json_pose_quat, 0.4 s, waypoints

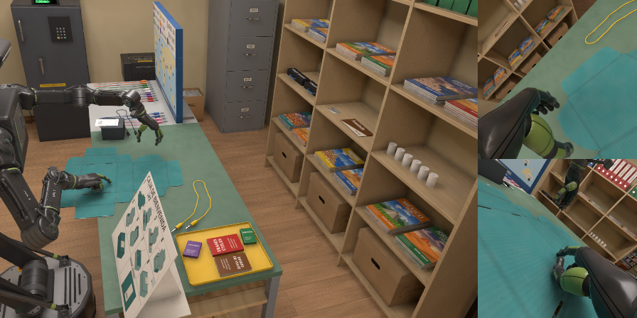R 351 -54 842, 35 14 -93, 87 32 38, 0, tips 33 78 95, 29 110 121, 5 40 64, -10 37 59, -22 37 54. L 597 143 957, -20 3 -98, -97 16 20, 69, tips 15 -6 125, 21 -88 126, 4 -91 126, -12 -90 122, -27 -90 109. Base. Camera 379 -1536 1899, 33 79 -52, 94 -34 7
{"right": {"position": [0.351, -0.054, 0.842], "rotation": [0.108, 0.558, 0.807, 0.161], "gripper": 0.000, "thumb": [0.033, 0.078, 0.095], "index": [0.029, 0.110, 0.121], "middle": [0.005, 0.040, 0.064], "ring": [-0.010, 0.037, 0.059], "little": [-0.022, 0.037, 0.054]}, "left": {"position": [0.597, 0.143, 0.957], "rotation": [0.065, 0.643, -0.759, -0.076], "gripper": 0.069, "thumb": [0.015, -0.006, 0.125], "index": [0.021, -0.088, 0.126], "middle": [0.004, -0.091, 0.126], "ring": [-0.012, -0.090, 0.122], "little": [-0.027, -0.090, 0.109]}, "base": [0.000, 0.000, 0.000]}

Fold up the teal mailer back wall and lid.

{"right": {"position": [0.336, -0.026, 0.817], "rotation": [0.150, 0.543, 0.800, 0.206], "thumb": [0.034, 0.079, 0.094], "index": [0.029, 0.110, 0.122]}, "left": {"position": [0.659, 0.121, 0.963], "rotation": [0.063, 0.634, -0.766, -0.080], "gripper": 0.070, "thumb": [0.015, -0.004, 0.124], "index": [0.021, -0.089, 0.126], "middle": [0.004, -0.089, 0.125], "little": [-0.028, -0.092, 0.109]}}
